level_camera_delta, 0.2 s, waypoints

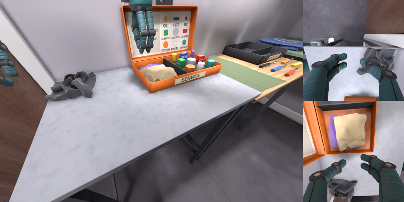R -32 87 368, 0 100 1, 44 1 -90, 34, tips 0 -26 145, 12 25 147, -12 25 147. L -314 102 195, 0 100 0, -41 0 91, 30, tips 0 24 145, 12 -23 146, -12 -23 147. Base. Head -25 42. Camera 227, 0 67 74, 100 0 0

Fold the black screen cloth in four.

R469502473500501500501t500500500i500501500m500500500 L500500500500500500501t500500500i500500500m500500500 B500500500 E500500
